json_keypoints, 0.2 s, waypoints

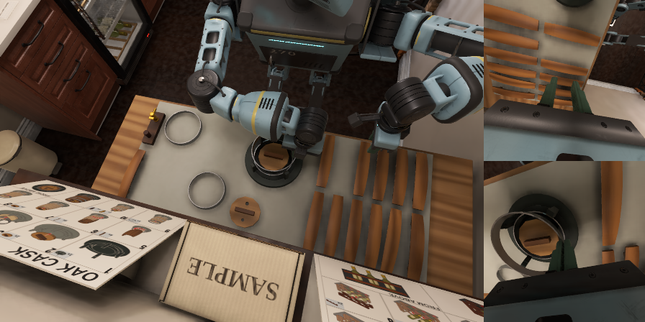R 450 72 114, 0 -10 -99, 0 99 -10, 3. L 424 267 233, 0 0 -100, -100 1 0, 28. Base. Camera 790 72 929, -31 -19 -93, -27 96 -11
{"right": {"points": [450.6, 84.0, 233.6, 450.2, 60.8, 115.3, 450.2, 83.2, 113.1]}, "left": {"points": [423.5, 266.4, 353.2, 399.7, 267.3, 233.2, 447.5, 266.7, 233.2]}, "base": [0.0, 0.0, 0.000]}

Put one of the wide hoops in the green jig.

{"right": {"points": [453.8, 87.4, 223.2, 451.8, 62.1, 105.4, 452.0, 81.9, 102.9]}, "left": {"points": [423.6, 266.4, 353.2, 399.7, 267.2, 233.2, 447.5, 266.6, 233.2]}, "base": [0.1, -0.1, 0.000]}
